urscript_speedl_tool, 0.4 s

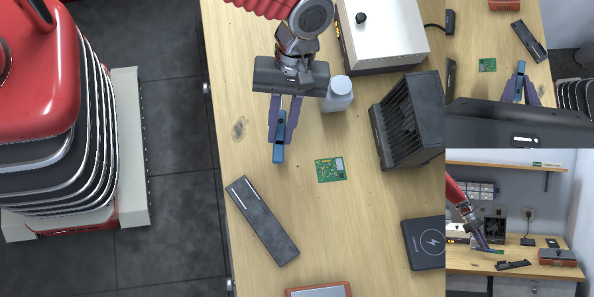R 113 855 270, -4 87 -49, -100 1 10, 21. Camera 1718, 0 96 27, 100 0 0

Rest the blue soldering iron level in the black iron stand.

speedl(in_tool([0.198, 0.001, 0.056, 0.30, 0.01, -0.53]), a=5)
rq_move(255)
